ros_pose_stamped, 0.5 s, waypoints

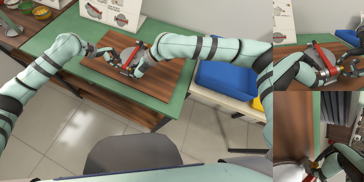R 467 -15 66, 58 49 -65, -80 48 -34, 8, tips 11 23 104, 13 51 105, 6 37 55. L 506 42 68, -46 -58 -68, -85 52 13, 8, tips 14 -24 104, 13 -53 105, 5 -37 55. Base. Head -5 54. Camera 152 -6 503, 43 -5 -90, -8 -100 1
right_pose: {position: {x: 0.4671, y: -0.0150, z: 0.0662}, orientation: {x: -0.506, y: 0.755, z: 0.049, w: 0.413}}
right_gripper: {position: 0.0082}
right_thumb: {thumb_x: 0.0114, thumb_y: 0.0233, thumb_z: 0.1042}
right_index: {index_x: 0.0133, index_y: 0.0513, index_z: 0.1048}
right_middle: {middle_x: 0.0056, middle_y: 0.0370, middle_z: 0.0553}
left_pose: {position: {x: 0.5058, y: 0.0417, z: 0.0683}, orientation: {x: 0.471, y: -0.786, z: 0.141, w: 0.376}}
left_gripper: {position: 0.0078}
left_thumb: {thumb_x: 0.0139, thumb_y: -0.0243, thumb_z: 0.1039}
left_index: {index_x: 0.0128, index_y: -0.0528, index_z: 0.1048}
left_middle: {middle_x: 0.0053, middle_y: -0.0366, middle_z: 0.0549}
base: {forward: 0.0000, left: 0.0000, turn_left: 0.000}
head: {pan: -0.085, tilt: 0.946}

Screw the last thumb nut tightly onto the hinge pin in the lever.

right_pose: {position: {x: 0.4701, y: -0.0153, z: 0.0674}, orientation: {x: -0.452, y: 0.799, z: 0.190, w: 0.348}}
right_gripper: {position: 0.0113}
right_thumb: {thumb_x: 0.0112, thumb_y: 0.0204, thumb_z: 0.1043}
right_index: {index_x: 0.0130, index_y: 0.0532, index_z: 0.1045}
right_middle: {middle_x: 0.0056, middle_y: 0.0370, middle_z: 0.0560}
left_pose: {position: {x: 0.5054, y: 0.0431, z: 0.0671}, orientation: {x: 0.417, y: -0.812, z: 0.267, w: 0.308}}
left_gripper: {position: 0.0109}
left_thumb: {thumb_x: 0.0139, thumb_y: -0.0227, thumb_z: 0.1040}
left_index: {index_x: 0.0127, index_y: -0.0544, index_z: 0.1051}
left_middle: {middle_x: 0.0053, middle_y: -0.0365, middle_z: 0.0558}
base: {forward: -0.0001, left: 0.0001, turn_left: 0.000}
head: {pan: -0.086, tilt: 0.943}
